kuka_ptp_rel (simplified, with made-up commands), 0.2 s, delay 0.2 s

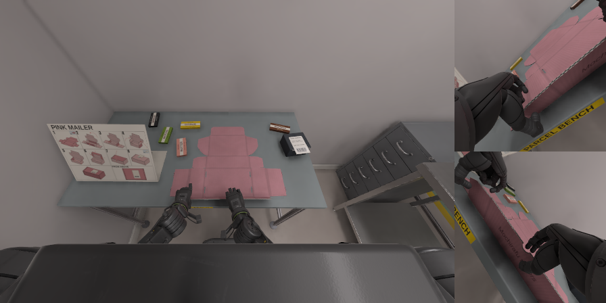R joints -24 14 -42 112 -49 -39 44, 321 -17 67, 38 0 -93, 87 34 36, 26, tips 13 20 105, 18 58 105, 4 58 105, -10 58 102, -23 59 92. L joints -25 29 -30 116 -30 -46 58, 338 166 47, 21 0 -98, -98 -1 -21, 28, tips 13 -11 90, 13 -67 92, 5 -37 62, -8 -33 55, -18 -33 50. Torso joints 927. Base. Head 0 56. Camera 122 1 735, 56 0 -83, 0 -100 0

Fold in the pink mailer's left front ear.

R: PTP_REL {A1 0.41, A2 0.23, A3 -0.33, A4 -0.58, A5 -0.43, A6 0.00, A7 0.95}
R: GRIP(11.4)
R: SET_thumb({thumb_x 0.1, thumb_y 2.7, thumb_z 0.0})
R: SET_index({index_x 0.0, index_y -3.0, index_z 0.0})
R: SET_middle({middle_x 0.0, middle_y -3.1, middle_z 0.0})
R: SET_ring({ring_x 0.0, ring_y -3.1, ring_z 0.0})
R: SET_little({little_x -0.1, little_y -3.1, little_z 0.0})
L: PTP_REL {A1 0.00, A2 -0.18, A3 -0.06, A4 -0.27, A5 -0.24, A6 0.16, A7 0.10}
L: GRIP(28.8)
